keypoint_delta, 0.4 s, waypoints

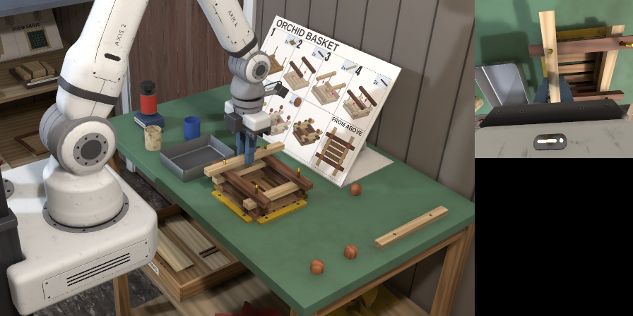R 43 750 1225, 0 100 0, 60 0 -80, 19. Base. Camera 828, 2 53 85, 100 -3 0

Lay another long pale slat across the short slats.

R500501500486500519514500482 B501500500
